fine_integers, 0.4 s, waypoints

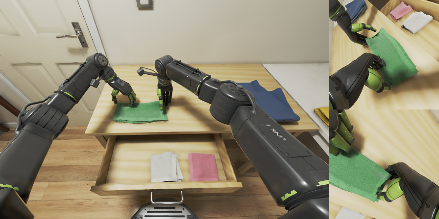R 571 18 835, -53 1 -85, 85 0 -53, 56, tips 15 11 125, 21 83 125, 4 82 125, -13 83 122, -27 85 109. L 586 215 842, -3 21 -98, 1 98 21, 56, tips 15 -11 124, 21 -82 125, 4 -83 125, -13 -83 122, -28 -84 109. Base. Head 0 49. Camera 103 2 1345, 66 0 -75, 0 -100 0
57115,1767,83534,-19003,-18985,5434,5597,1540,1134,12455,2128,8255,12525,374,8207,12533,-1251,8252,12182,-2741,8451,10920,58554,21541,84223,-176,-30909,-3342,5643,1482,-1110,12426,2079,-8245,12527,395,-8262,12528,-1279,-8264,12204,-2787,-8447,10874,0,0,0,14,8516

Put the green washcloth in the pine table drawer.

57032,-1942,84337,-19036,-19415,4977,5604,1543,1145,12457,2131,8273,12525,358,8266,12517,-1247,8259,12178,-2724,8507,10983,58512,21849,85587,-173,-30900,-3789,5626,1477,-1122,12428,2057,-8292,12510,400,-8280,12509,-1275,-8285,12206,-2778,-8455,10870,1,-15,2,-4,8516
